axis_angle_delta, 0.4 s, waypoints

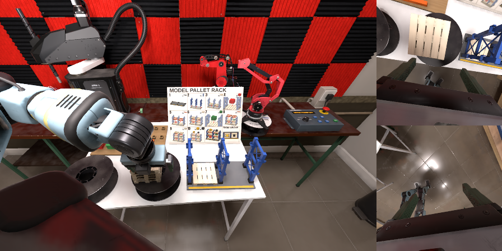R 338 -409 313, 0 0 -100, 0 -100 0, 110. L 373 269 187, 24 12 -96, 46 -89 1, 110. Base. Head 27 40. Camera 175 38 604, 68 35 -64, 45 -89 0

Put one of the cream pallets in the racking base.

right position: 0.1 0.0 0.0; rotation: 0.98 0.17 -0.11 0.3
left position: -0.2 3.9 -1.0; rotation: 0.47 -0.81 0.35 0.3
base: 0.1 0.0 0.0
